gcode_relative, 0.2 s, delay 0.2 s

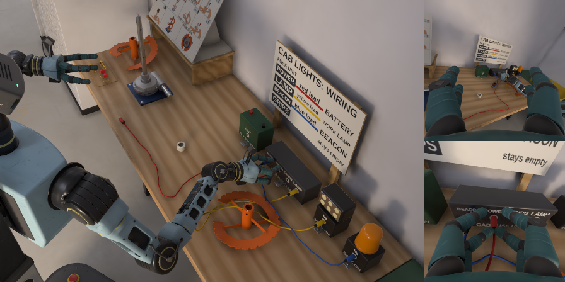R 610 -471 61, 77 -53 -35, -52 -84 14, 23, tips 19 -19 131, 19 20 131, -19 8 127, -19 -9 127. L 436 89 361, 53 -84 -7, -79 -53 31, 112, tips 19 66 131, 19 -66 131, -19 -66 131, -19 66 131. Base. Camera -326 -783 1180, 60 35 -72, 51 -86 1

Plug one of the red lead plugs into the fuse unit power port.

T1 G91 G1 X-0.4 Y0.2 Z0.2 A0.0 B0.0 C0.0 S23.4
T2 G91 G1 X-0.3 Y0.0 Z0.2
